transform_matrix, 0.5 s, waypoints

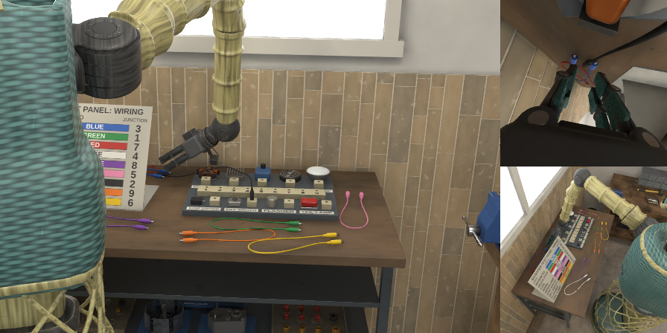R 753 -373 60, 43 70 -57, -85 53 0, 31. Base. Camera -1227 -275 775, 92 -16 -35, -17 -99 2
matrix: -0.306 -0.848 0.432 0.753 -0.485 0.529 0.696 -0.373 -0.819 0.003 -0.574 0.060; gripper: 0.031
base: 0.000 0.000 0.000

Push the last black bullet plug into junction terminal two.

matrix: -0.458 -0.728 0.510 0.748 -0.484 0.685 0.544 -0.366 -0.746 0.002 -0.666 0.035; gripper: 0.022
